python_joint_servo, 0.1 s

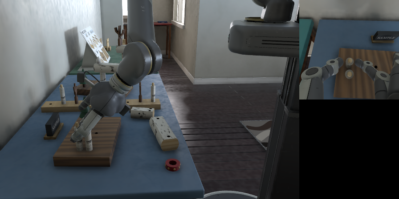R joints 2 78 54 115 62 -77 50, 545 374 96, 63 18 -76, 29 -96 2, 29, tips 0 -27 175, 30 115 165, 0 25 178, -30 118 162. Torso joints 901. Camera 164 927 438, 28 -89 -36, -96 -30 0
arm.servo_j([0.030, 1.354, 0.943, 2.012, 1.086, -1.347, 0.871])
arm.gripper.move(0.029)
arm.move_thumb(0.000, -0.027, 0.175)
arm.move_index(0.030, 0.115, 0.165)
arm.move_middle(0.000, 0.025, 0.178)
arm.move_ring(-0.030, 0.118, 0.162)
torso.move(0.901)

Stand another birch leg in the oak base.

arm.servo_j([0.033, 1.335, 0.949, 2.040, 1.099, -1.361, 0.887])
arm.gripper.move(0.030)
arm.move_thumb(0.000, -0.028, 0.176)
arm.move_index(0.030, 0.123, 0.159)
arm.move_middle(0.000, 0.026, 0.178)
arm.move_ring(-0.030, 0.124, 0.158)
